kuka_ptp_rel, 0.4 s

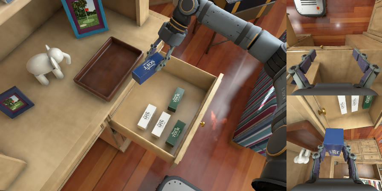R joints 6 70 84 105 -84 -80, 479 -427 407, 21 56 -80, -95 30 -5, 44. L joints -2 134 119 129 -68 22, 401 337 552, 0 0 -100, 0 100 0, 106. Torso joints 589. Camera 274 -25 1029, 24 -37 -90, -85 -52 -1

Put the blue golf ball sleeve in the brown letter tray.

R: PTP_REL {A1 25.41, A2 -21.58, A3 -15.01, A4 -25.84, A5 -14.79, A6 -0.66}
R: GRIP(35.1)
L: PTP_REL {A1 0.28, A2 -0.48, A3 0.15, A4 -0.42, A5 -0.30, A6 0.26}
